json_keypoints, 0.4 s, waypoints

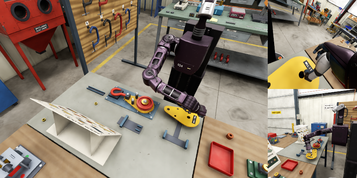R 315 189 86, -23 -7 -97, -56 82 7, 42, tips 13 2 98, 13 76 100, 5 36 63, -8 33 56, -18 33 50. Base. Camera 951 142 787, -59 -39 -71, -57 82 2
{"arm": {"points": [341.8, 197.4, 202.2, 332.0, 163.4, 83.4, 297.3, 214.1, 87.8], "thumb": [12.9, 2.1, 98.3], "index": [12.7, 76.0, 99.5], "middle": [5.0, 36.4, 62.9], "ring": [-8.4, 33.4, 55.7], "little": [-18.0, 33.0, 50.5]}, "base": [0.0, 0.0, 0.000]}

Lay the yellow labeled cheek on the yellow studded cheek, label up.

{"arm": {"points": [333.9, 202.2, 149.9, 324.6, 168.6, 31.0, 290.0, 218.9, 35.3], "thumb": [12.8, 2.0, 98.3], "index": [12.8, 76.6, 98.8], "middle": [5.0, 36.4, 63.2], "ring": [-8.4, 33.5, 55.0], "little": [-18.0, 33.0, 50.8]}, "base": [0.0, 0.1, 0.000]}
